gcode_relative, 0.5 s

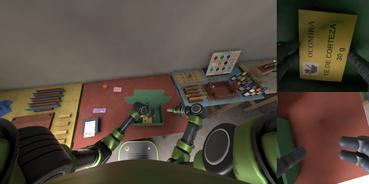R 387 -297 114, 34 -5 -94, -12 -99 1, 47, tips 0 -32 129, 12 31 130, -12 31 130. L 372 -82 23, 5 3 -100, -2 -100 -3, 75, tips 0 48 145, 12 -44 147, -12 -44 147. Base. Camera 100 -2 881, 52 -1 -85, -2 -100 0

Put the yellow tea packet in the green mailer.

T1 G91 G1 X0.0 Y0.0 Z0.0 A0.0 B0.0 C0.0 S46.4
T2 G91 G1 X-0.6 Y0.2 Z-0.1 A0.0 B0.0 C0.0 S88.8
T2 M100 (thumb) 0.0 9.5 0.0
T2 M100 (index) 0.0 -10.2 0.1
T2 M100 (middle) 0.0 -11.2 0.1
